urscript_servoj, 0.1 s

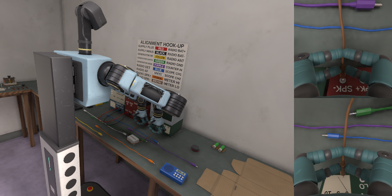R joints 54 61 -85 108 62 -70 -38, 411 -260 827, 4 -1 -100, 0 100 -1, 0, tips 19 -5 107, 19 6 107, -19 11 107, -19 -10 107. L joints 61 -7 -93 55 62 -74 -23, 454 -85 805, 5 0 -100, 1 100 0, 0, tips 19 5 108, 19 -6 107, -19 -11 107, -19 10 107. Torso joints 760. Base. Camera -402 -761 1403, 76 57 -32, 62 -78 10
servoj([0.9467, 1.0592, -1.4799, 1.8884, 1.0833, -1.2210, -0.6623]) # right
rq_move(255) # right
set_thumb([0.019, -0.005, 0.107]) # right
set_index([0.019, 0.006, 0.107]) # right
set_middle([-0.019, 0.011, 0.107]) # right
set_ring([-0.019, -0.010, 0.107]) # right
servoj([1.0626, -0.1307, -1.6233, 0.9646, 1.0883, -1.2888, -0.4003]) # left
rq_move(255) # left
set_thumb([0.019, 0.005, 0.108]) # left
set_index([0.019, -0.006, 0.107]) # left
set_middle([-0.019, -0.011, 0.107]) # left
set_ring([-0.019, 0.010, 0.107]) # left
set_torso([0.760])
set_base([0.000, 0.000, 0.0000])

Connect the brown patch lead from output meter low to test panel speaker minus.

set_thumb([0.019, 0.003, 0.100]) # right
set_index([0.019, -0.007, 0.096]) # right
set_middle([-0.019, -0.004, 0.095]) # right
set_ring([-0.019, 0.004, 0.095]) # right
servoj([1.0626, -0.1554, -1.6158, 0.8996, 1.0941, -1.2748, -0.4404]) # left
set_thumb([0.019, -0.004, 0.100]) # left
set_index([0.019, 0.009, 0.095]) # left
set_middle([-0.019, 0.004, 0.095]) # left
set_ring([-0.019, -0.004, 0.095]) # left
set_base([0.000, 0.000, -0.0001])
